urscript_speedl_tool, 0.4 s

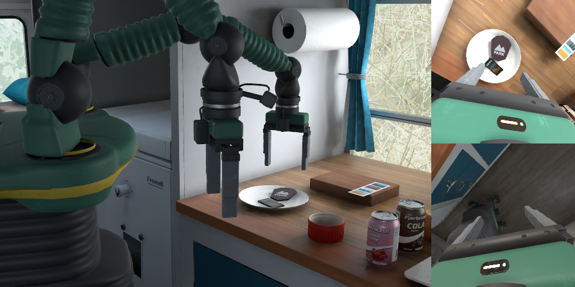R 9 322 911, 0 100 0, 22 0 -98, 110. L 197 428 1502, 1 100 0, 91 -1 -42, 96. Base. Camera 1307, 0 24 97, 100 0 0

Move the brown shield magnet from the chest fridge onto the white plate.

speedl(in_tool([0.000, 0.000, 0.000, 0.00, 0.00, 0.00]), a=5) # right
rq_move(0) # right
speedl(in_tool([-0.012, 0.007, -0.019, 0.01, -0.01, 0.00]), a=5) # left
rq_move(33) # left
set_base([0.000, 0.000, 0.000])
